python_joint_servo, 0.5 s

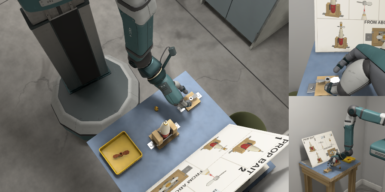R joints -23 68 113 -52 52, 540 239 56, 17 58 -79, 96 -28 0, 17, tips 15 24 125, 15 69 126, 6 43 74. Torso joints 869. Camera 821 -71 1022, -35 18 -92, 50 87 -2
arm.servo_j([-0.395, 1.179, 1.977, -0.900, 0.903])
arm.gripper.move(0.017)
arm.move_thumb(0.015, 0.024, 0.125)
arm.move_index(0.015, 0.069, 0.126)
arm.move_middle(0.006, 0.043, 0.074)
torso.move(0.869)

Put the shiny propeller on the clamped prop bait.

arm.servo_j([-0.411, 1.241, 1.904, -0.899, 0.914])
arm.move_index(0.015, 0.070, 0.125)
arm.move_middle(0.006, 0.044, 0.074)
